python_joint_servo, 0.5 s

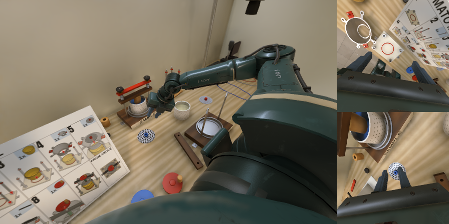R joints 103 76 -122 112 -99 44 -103, 466 -333 113, 40 21 -89, -53 -74 -42, 29. L joints 145 58 -124 125 -59 88 -92, 334 236 317, -1 0 -100, 50 -87 0, 110. Torso joints 491. Base. Head -45 42. Camera 89 -59 546, 52 -53 -67, -71 -71 0
right.servo_j([1.803, 1.332, -2.130, 1.956, -1.735, 0.773, -1.804])
right.gripper.move(0.029)
left.servo_j([2.535, 1.006, -2.165, 2.182, -1.031, 1.530, -1.607])
left.gripper.move(0.110)
torso.move(0.491)
base.move(0.000, 0.000, 0.000)
head.move(-0.786, 0.734)

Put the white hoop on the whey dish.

right.servo_j([1.743, 1.082, -2.125, 1.844, -1.816, 0.740, -1.752])
left.servo_j([2.535, 1.006, -2.164, 2.182, -1.031, 1.530, -1.607])
